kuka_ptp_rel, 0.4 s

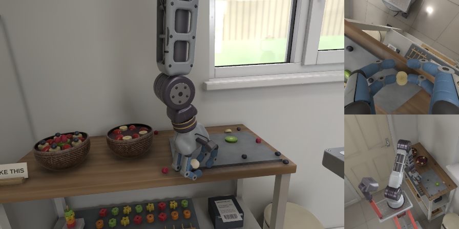R joints 46 50 123 -62 21 -15, 450 -360 18, -27 -18 -95, 83 46 -32, 21, tips 18 -20 130, 18 18 129, -18 19 130, -18 -19 130. Torso joints 523. Camera 559 118 329, -8 -95 -29, -99 10 -5

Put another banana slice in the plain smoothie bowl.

PTP_REL {A1 -0.27, A2 -5.28, A3 -3.12, A4 13.83, A5 3.48, A6 -34.81}
GRIP(21.5)
